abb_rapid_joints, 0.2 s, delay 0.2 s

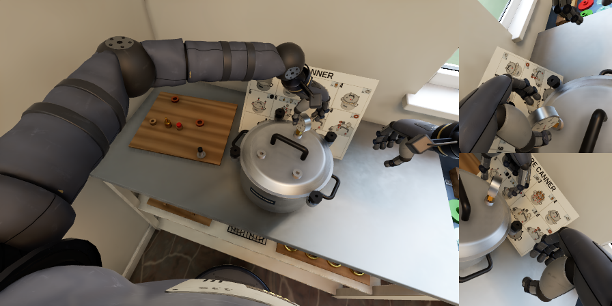R joints 14 42 0 123 47 -90 9, 482 -301 277, 0 0 -100, 96 27 0, 34, tips 16 22 124, 21 71 125, 4 72 125, -13 72 121, -28 74 109. L joints 85 7 -97 72 83 -45 8, 585 -118 254, 0 1 -100, -51 86 1, 52, tips 15 -13 124, 24 -80 125, 6 -79 125, -10 -40 61, -21 -39 56. Torso joints 890. Base. Head 12 57. Camera 119 14 729, 54 11 -84, 20 -98 0
T_ROB_R: MoveAbsJ [14.3,41.8,-0.5,122.9,46.6,-90.1,9.3], vmax, fine, tool0;
T_ROB_R: g_MoveTo 34.2;
T_ROB_R: Set_thumb [15.5,22.3,123.9];
T_ROB_R: Set_index [21.4,71.4,125.3];
T_ROB_R: Set_middle [4.1,71.6,125.3];
T_ROB_R: Set_ring [-12.6,71.9,121.3];
T_ROB_R: Set_little [-27.7,73.8,109.3];
T_ROB_L: MoveAbsJ [84.8,7.4,-97.0,71.9,82.6,-44.7,7.9], vmax, fine, tool0;
T_ROB_L: g_MoveTo 51.9;
T_ROB_L: Set_thumb [15.3,-12.8,124.5];
T_ROB_L: Set_index [24.3,-79.8,125.2];
T_ROB_L: Set_middle [6.3,-79.5,125.2];
T_ROB_L: Set_ring [-9.9,-40.4,61.0];
T_ROB_L: Set_little [-21.5,-39.3,56.5];
Set_torso [890.4];
Set_base [0.0,0.0,0.0];
Set_head [11.5,56.8];

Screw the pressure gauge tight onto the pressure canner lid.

T_ROB_R: MoveAbsJ [14.2,41.9,-0.4,122.8,46.7,-90.0,9.2], vmax, fine, tool0;
T_ROB_R: g_MoveTo 34.4;
T_ROB_R: Set_thumb [15.5,22.4,123.9];
T_ROB_R: Set_index [21.5,72.1,124.9];
T_ROB_R: Set_little [-27.7,73.5,108.8];
T_ROB_L: MoveAbsJ [84.1,4.7,-96.1,64.8,82.5,-44.8,8.1], vmax, fine, tool0;
T_ROB_L: g_MoveTo 52.2;
T_ROB_L: Set_thumb [15.1,-13.5,124.5];
T_ROB_L: Set_index [23.3,-80.1,125.2];
T_ROB_L: Set_middle [6.2,-79.8,125.2];
T_ROB_L: Set_ring [-9.9,-40.1,65.7];
T_ROB_L: Set_little [-21.5,-39.4,59.6];
Set_base [0.1,0.0,0.0];
